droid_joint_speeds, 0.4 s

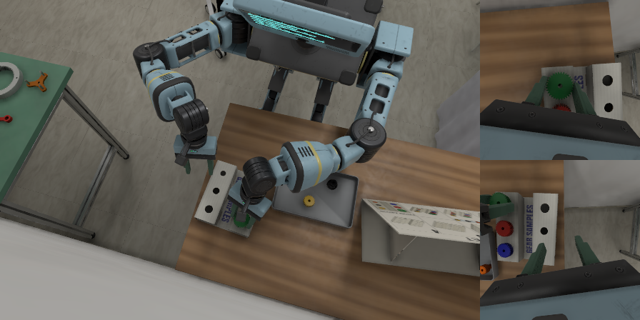R joints 140 37 -78 92 -93 93 39, 631 -182 898, 33 9 -94, 27 -96 0, 57. L joints 139 2 -87 55 -99 79 38, 716 -19 843, 39 -10 -91, -28 -96 -1, 49. Torso joints 196. Base. Camera 887 71 1792, -34 -16 -93, -34 94 -3

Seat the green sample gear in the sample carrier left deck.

[0.00, 0.00, 0.00, 0.00, 0.00, 0.00, 0.00, 0.48, -0.01, 0.02, -0.01, 0.03, -0.01, -0.01, 0.01, 0.64, 0.000, 0.000, 0.000, 0.000]
